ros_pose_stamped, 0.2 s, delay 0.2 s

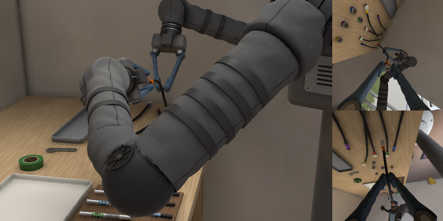R 564 -80 937, -22 54 -81, -92 -39 -1, 6. L 496 88 1002, 33 -91 -24, 40 -10 91, 20. Camera -199 946 1295, 56 -76 -32, -81 -59 -1
right_pose: {position: {x: 0.5642, y: -0.0796, z: 0.9372}, orientation: {x: -0.794, y: 0.525, z: 0.253, w: 0.175}}
right_gripper: {position: 0.0058}
left_pose: {position: {x: 0.4964, y: 0.0885, z: 1.0020}, orientation: {x: 0.740, y: 0.271, z: -0.001, w: 0.615}}
left_gripper: {position: 0.0203}

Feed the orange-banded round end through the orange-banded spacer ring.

right_pose: {position: {x: 0.5636, y: -0.0714, z: 0.9432}, orientation: {x: -0.794, y: 0.525, z: 0.253, w: 0.175}}
right_gripper: {position: 0.0001}
left_gripper: {position: 0.0003}
